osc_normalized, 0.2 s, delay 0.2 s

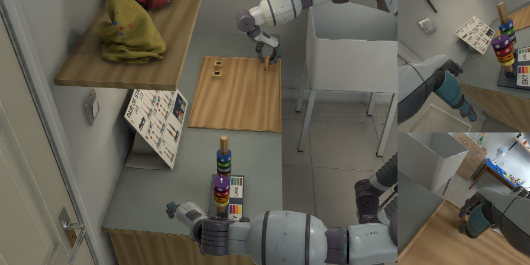R 535 -593 60, 0 -1 -100, -100 -4 0, 19, tips 22 37 153, 34 74 155, 9 78 154. L 765 486 145, 17 -18 -97, -67 70 -25, 119, tips 22 14 152, 30 -130 154, 6 -130 154. Base. Camera 601 1229 1225, 12 -73 -67, -99 -12 -4

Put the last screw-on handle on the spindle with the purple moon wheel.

[0.000, 0.070, 0.161, 0.000, 0.000, 0.000, 0.93, 0.001, 0.007, -0.001, 0.000, 0.000, 0.000, 0.000, 0.000, 0.000, 0.000, 0.000, 0.000, 0.000, 0.000, 0.000, -1.00, 0.000, 0.000, 0.000, 0.000, 0.000, 0.000, 0.000, 0.000, 0.000, 0.000, 0.000, 0.000]
